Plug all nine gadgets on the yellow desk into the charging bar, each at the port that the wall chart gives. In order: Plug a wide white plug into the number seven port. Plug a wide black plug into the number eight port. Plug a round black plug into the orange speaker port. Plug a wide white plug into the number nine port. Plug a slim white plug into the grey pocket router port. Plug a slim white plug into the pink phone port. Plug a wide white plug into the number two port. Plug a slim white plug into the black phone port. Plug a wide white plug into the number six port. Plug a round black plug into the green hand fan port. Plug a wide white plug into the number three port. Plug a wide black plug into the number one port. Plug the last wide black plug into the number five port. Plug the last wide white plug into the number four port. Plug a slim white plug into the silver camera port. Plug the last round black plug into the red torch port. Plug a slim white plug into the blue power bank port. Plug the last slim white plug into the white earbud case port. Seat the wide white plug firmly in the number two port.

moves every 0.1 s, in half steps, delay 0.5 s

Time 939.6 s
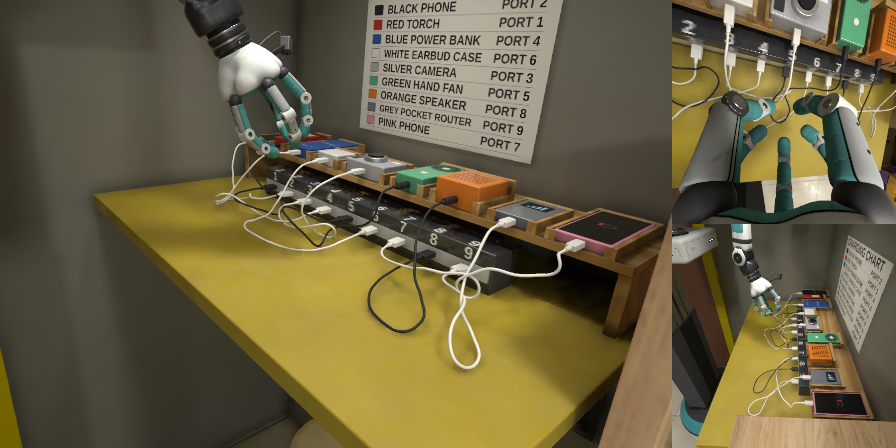C520 R482532435548587513500515401045t500470646i529491646m518525646r482525647l471491646e450376425

hold
hold
hold
hold
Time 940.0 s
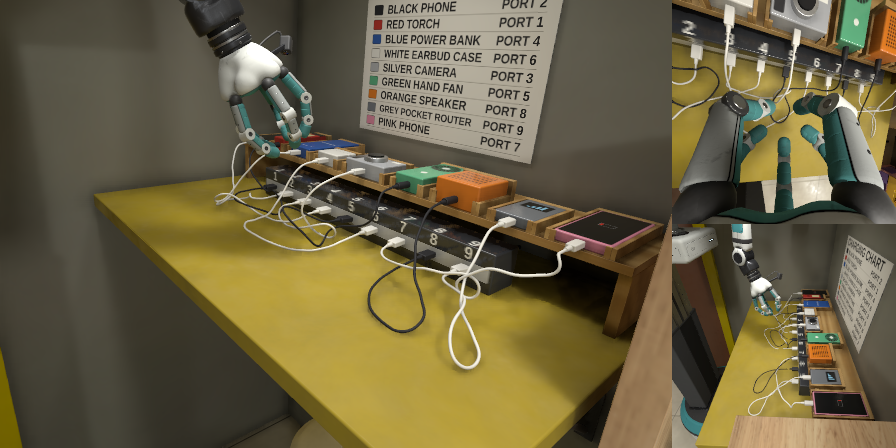C520 R482532435548587513500515401045t500470646i529491646m518525646r482525647l471491646e450376425

hold
hold
hold
hold
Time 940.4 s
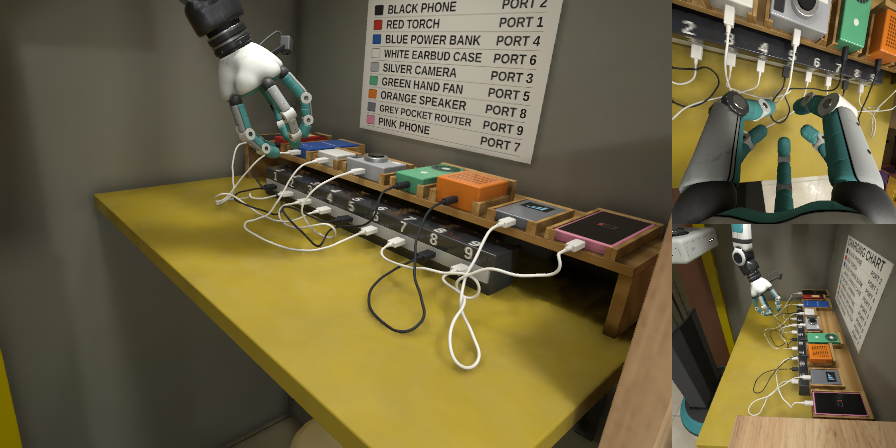C520 R482532435548587513500515401045t500470646i529491646m518525646r482525647l471491646e450376425

done
